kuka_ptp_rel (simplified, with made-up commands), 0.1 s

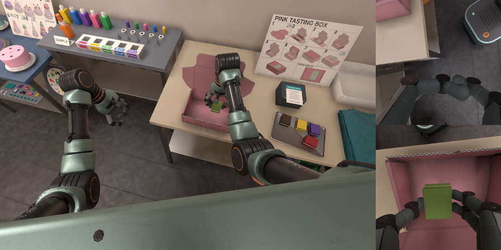R joints 29 -5 77 -5 -106 -64, 562 -200 109, -1 0 -100, 42 91 0, 37, tips 0 -28 145, 12 26 147, -12 27 146. L joints 22 7 90 28 -108 -27, 537 197 140, 5 -35 -94, -82 52 -23, 5, tips 0 30 138, 12 22 98, -12 -6 141. Torso joints 803. Base. Camera 120 -8 747, 48 -6 -87, -13 -99 0

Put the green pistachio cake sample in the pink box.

R: PTP_REL {A1 2.77, A2 -1.20, A3 -5.83, A4 -0.69, A5 2.95, A6 1.26}
R: GRIP(22.6)
L: PTP_REL {A1 0.00, A2 -0.03, A3 0.01, A4 -0.05, A5 -0.01, A6 0.00}
L: GRIP(4.3)
